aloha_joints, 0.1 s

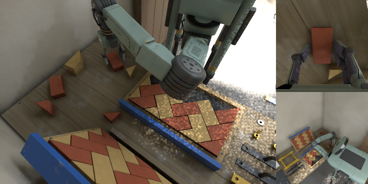R joints -7 110 72 123 63 94 9, 410 -317 890, 0 0 -100, -78 62 0, 64. Torso joints 548. Base. Camera 860 20 1454, -48 -23 -84, -42 91 -1
[-0.127, 1.911, 1.252, 2.150, 1.108, 1.633, 0.151, 0.54, 0.548, 0.000, 0.000, 0.000]

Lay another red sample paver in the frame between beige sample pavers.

[-0.127, 1.911, 1.252, 2.150, 1.108, 1.633, 0.151, 0.34, 0.548, 0.000, 0.000, 0.000]
